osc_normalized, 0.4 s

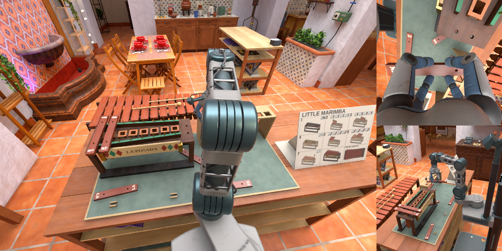R 508 -12 275, 0 0 -100, 88 -47 0, 44, tips 0 -30 156, 31 0 156, 0 32 156, -33 0 157. Base. Head -8 43. Camera 22 151 723, 73 -10 -68, -14 -99 0

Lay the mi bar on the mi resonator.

[0.103, 0.587, -0.009, 0.001, -0.005, -0.120, 0.64, 0.000, 0.000, 0.000, 0.003, -0.006, 0.005, -0.006, 0.002, 0.004, 0.005, -0.006, -0.003, 0.000, 0.000, 0.000, 0.000, 0.000]
